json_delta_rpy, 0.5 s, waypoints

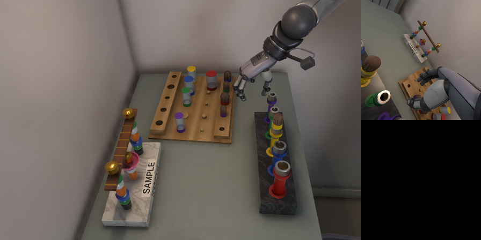R 460 -159 167, -3 -2 -100, 96 28 -3, 41, tips 12 13 104, 20 65 105, 5 66 105, -8 34 56. Base. Camera 475 486 687, 21 -70 -68, -98 -19 -10

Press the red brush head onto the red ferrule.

{"arm": {"position": {"x": 85.8, "y": -130.0, "z": -83.6}, "rotation": {"roll": 0.7, "pitch": -1.5, "yaw": -11.9}, "grip": 0.51, "thumb": {"thumb_x": 0.1, "thumb_y": -0.2, "thumb_z": 0.0}, "index": {"index_x": 0.0, "index_y": 0.2, "index_z": 0.0}, "middle": {"middle_x": 0.0, "middle_y": 0.1, "middle_z": 0.0}, "ring": {"ring_x": 0.0, "ring_y": 0.0, "ring_z": 0.1}}, "base": {"forward": 0.3, "left": 0.0, "turn_left": 0.0}}
